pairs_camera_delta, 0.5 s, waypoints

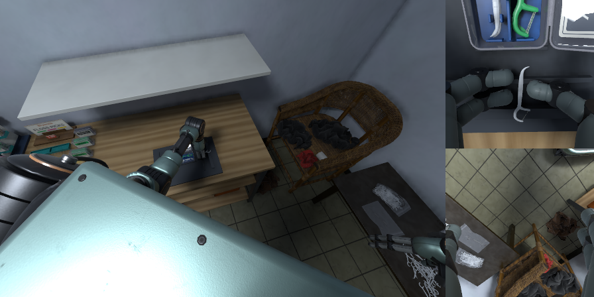R 555 324 534, 0 53 85, -91 -35 21, 126, tips 0 -75 146, 12 74 147, -12 74 147. L -119 25 928, 0 53 85, -21 -83 51, 13, tips 0 16 130, 12 -14 130, -12 -14 130. Base. Head 24 58. Camera 818, 0 -53 -85

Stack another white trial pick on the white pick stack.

R: position x=+0 y=+0 z=+0 | L: position x=+0 y=+0 z=+0 rotation rx=+0.1 ry=+0.0 rz=+0.0 grip=-9 thumb thumb_x=+0 thumb_y=-5 thumb_z=-1 index index_x=+0 index_y=+5 index_z=+0 middle middle_x=+0 middle_y=+5 middle_z=+0 | base forward=+0 left=+0 turn_left=+0.0
